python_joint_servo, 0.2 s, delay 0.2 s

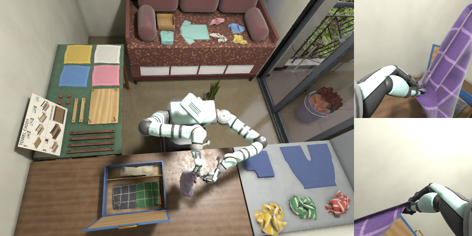R joints 154 57 -87 98 106 -110 104, 523 -87 560, 55 -21 -81, 83 0 56, 0, tips 14 39 105, 20 45 106, 3 37 105. L joints 94 69 -60 118 85 -40 111, 520 8 327, -10 -86 -50, -99 11 0, 0, tips 12 -34 106, 21 -40 105, 4 -41 106. Torso joints 165. Base. Camera 715 -296 1580, -44 13 -89, 10 99 9
right.servo_j([2.689, 1.003, -1.513, 1.713, 1.857, -1.919, 1.817])
right.gripper.move(0.000)
right.move_thumb(0.014, 0.039, 0.105)
right.move_index(0.020, 0.045, 0.106)
right.move_middle(0.003, 0.037, 0.105)
left.servo_j([1.633, 1.196, -1.051, 2.063, 1.475, -0.694, 1.935])
left.gripper.move(0.000)
left.move_thumb(0.012, -0.034, 0.106)
left.move_index(0.021, -0.040, 0.105)
left.move_middle(0.004, -0.041, 0.106)
torso.move(0.165)
base.move(0.000, 0.000, 0.000)

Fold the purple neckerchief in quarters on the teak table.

right.servo_j([2.690, 1.003, -1.512, 1.710, 1.860, -1.919, 1.816])
right.move_thumb(0.015, 0.058, 0.097)
right.move_index(0.017, 0.032, 0.101)
right.move_middle(0.004, 0.033, 0.102)
left.servo_j([1.626, 1.186, -1.053, 2.063, 1.456, -0.695, 1.946])
left.gripper.move(0.036)
left.move_thumb(0.013, -0.013, 0.104)
left.move_index(0.019, -0.065, 0.105)
left.move_middle(0.003, -0.064, 0.105)
